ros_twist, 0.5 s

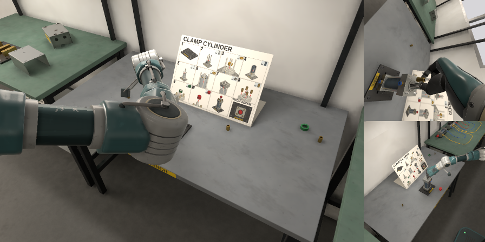R 661 -73 229, 47 -14 -87, 35 94 3, 1, tips 16 35 124, 16 59 125, 7 45 63, -10 43 56, -22 42 51. Base. Camera 56 -583 771, 61 42 -67, 52 -85 -6

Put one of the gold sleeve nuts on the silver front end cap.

twist: {linear: {x: 0.000, y: 0.011, z: -0.028}, angular: {x: 0.00, y: 0.00, z: 0.09}}
gripper: {position: 0.001}
thumb: {thumb_x: 0.000, thumb_y: 0.000, thumb_z: 0.000}
index: {index_x: 0.000, index_y: 0.000, index_z: 0.000}
middle: {middle_x: 0.000, middle_y: 0.000, middle_z: 0.000}
ring: {ring_x: 0.000, ring_y: 0.000, ring_z: 0.000}
little: {little_x: 0.000, little_y: 0.000, little_z: 0.000}
cmd_vel: {linear: {x: 0.000, y: 0.000}, angular: {z: 0.000}}
